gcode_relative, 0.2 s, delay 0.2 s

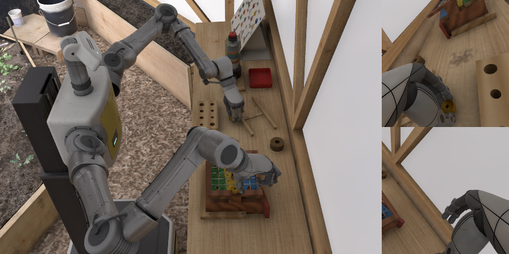R 612 -383 342, 0 0 -100, 94 34 0, 66, tips 12 10 134, 25 92 135, 7 92 135, -11 43 71. L 578 262 18, 0 0 -100, -50 86 0, 20, tips 16 -32 133, 26 -68 136, 7 -67 134, -10 -43 69. Base. Camera 517 -1117 1268, -7 73 -69, 100 3 -7

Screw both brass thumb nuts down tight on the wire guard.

T1 G91 G1 X0.0 Y0.0 Z0.0 A0.0 B0.0 C0.0 S65.8
T2 G91 G1 X-0.3 Y-9.1 Z12.9 A0.0 B0.1 C2.3 S4.8
T2 M100 (thumb) -0.5 3.6 2.1
T2 M100 (index) 0.1 -2.1 1.7
T2 M100 (middle) 0.1 -1.8 1.8
T2 M100 (ring) 0.0 0.0 -1.7
